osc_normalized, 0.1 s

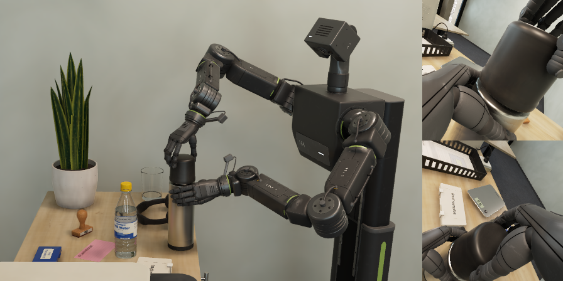R 559 -7 274, 0 0 -100, 93 37 0, 69, tips 12 -1 105, 18 80 106, 4 82 105, -11 78 102, -23 75 92. L 562 -10 182, 55 -76 -34, -82 -56 -6, 71, tips 12 3 105, 18 -82 106, 4 -78 107, -10 -79 103, -23 -79 90. Camera 1202 1673 851, -38 -88 -27, -92 39 4

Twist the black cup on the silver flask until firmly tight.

[0.004, 0.000, 0.001, -0.014, -0.001, -0.087, -0.33, 0.000, 0.000, 0.000, 0.000, -0.007, 0.000, 0.000, 0.000, 0.000, 0.000, 0.000, 0.000, 0.000, 0.000, 0.000, 0.000, 0.000, 0.000, 0.000, 0.000, 0.000, -0.37, 0.000, 0.000, 0.000, 0.000, 0.000, 0.000, 0.000, 0.000, 0.000, 0.000, 0.000, 0.000, 0.000, 0.000, 0.000]
